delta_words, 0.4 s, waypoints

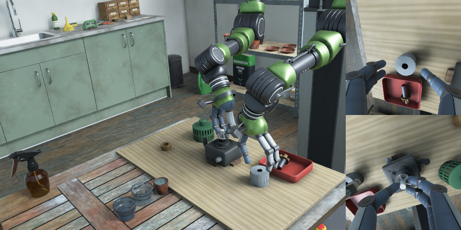R 118 510 996, 0 100 0, -42 0 91, 14, tips 0 -16 145, 12 18 147, -12 12 147. L 196 538 843, 13 97 -19, -56 23 80, 74, tips 0 46 145, 12 -45 147, -12 -45 147. Camera 1381, -4 40 92, 100 10 0

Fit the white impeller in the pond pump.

R down 13 tipaway 0 close 14t500509496i500491497m500492497 L right 0 open 1t500500500i500500500m500499500
